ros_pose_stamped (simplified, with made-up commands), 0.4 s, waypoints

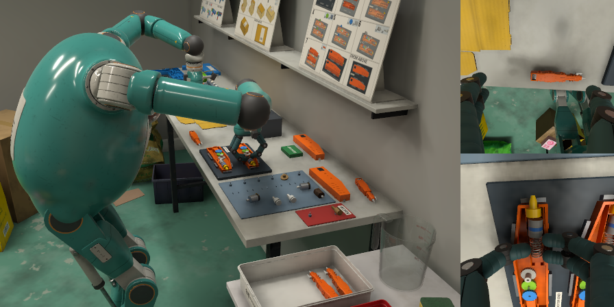R 459 -53 20, 1 0 -100, -100 -1 -1, 12, tips 0 -16 129, 12 14 130, -12 13 131. L 368 273 106, -1 0 -100, 0 -100 0, 126, tips 0 75 145, 12 -74 147, -12 -74 147. Base. Camera -22 -1415 661, 27 88 -39, 95 -30 -2
right_pose: {position: {x: 0.4589, y: -0.0526, z: 0.0199}, orientation: {x: -0.710, y: 0.704, z: -0.003, w: 0.005}}
right_gripper: {position: 0.0125}
right_thumb: {thumb_x: 0.0000, thumb_y: -0.0160, thumb_z: 0.1294}
right_index: {index_x: 0.0115, index_y: 0.0136, index_z: 0.1304}
right_middle: {middle_x: -0.0115, middle_y: 0.0135, middle_z: 0.1306}
left_pose: {position: {x: 0.3680, y: 0.2726, z: 0.1058}, orientation: {x: -1.000, y: -0.001, z: 0.004, w: 0.002}}
left_gripper: {position: 0.1261}
left_thumb: {thumb_x: 0.0000, thumb_y: 0.0751, thumb_z: 0.1454}
left_index: {index_x: 0.0115, index_y: -0.0741, index_z: 0.1465}
left_middle: {middle_x: -0.0115, middle_y: -0.0741, middle_z: 0.1465}
base: {forward: 0.0000, left: 0.0000, turn_left: 0.000}

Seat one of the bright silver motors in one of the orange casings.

right_pose: {position: {x: 0.4590, y: -0.0525, z: 0.0196}, orientation: {x: -0.710, y: 0.704, z: -0.003, w: 0.005}}
right_gripper: {position: 0.0231}
right_thumb: {thumb_x: 0.0000, thumb_y: -0.0210, thumb_z: 0.1294}
right_index: {index_x: 0.0115, index_y: 0.0196, index_z: 0.1304}
right_middle: {middle_x: -0.0115, middle_y: 0.0194, middle_z: 0.1306}
left_pose: {position: {x: 0.3681, y: 0.2725, z: 0.1058}, orientation: {x: -1.000, y: -0.001, z: 0.004, w: 0.002}}
